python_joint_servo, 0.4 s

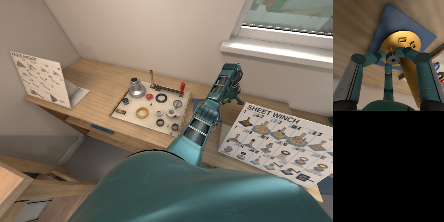R joints 53 59 55 -27 -98 -124, 402 -481 82, 7 15 -99, 45 88 17, 27, tips 0 -15 152, 22 13 153, -22 13 153. Torso joints 557. Base. Camera 97 -24 640, 53 -19 -83, -33 -94 0
arm.servo_j([0.931, 1.033, 0.957, -0.478, -1.717, -2.168])
arm.gripper.move(0.027)
arm.move_thumb(0.000, -0.015, 0.152)
arm.move_index(0.022, 0.013, 0.153)
arm.move_middle(-0.022, 0.013, 0.153)
torso.move(0.557)
base.move(0.000, 0.000, 0.000)

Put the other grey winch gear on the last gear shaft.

arm.servo_j([0.933, 1.014, 0.978, -0.472, -1.713, -2.165])
arm.gripper.move(0.012)
arm.move_index(0.013, 0.008, 0.149)
arm.move_middle(-0.013, 0.008, 0.149)
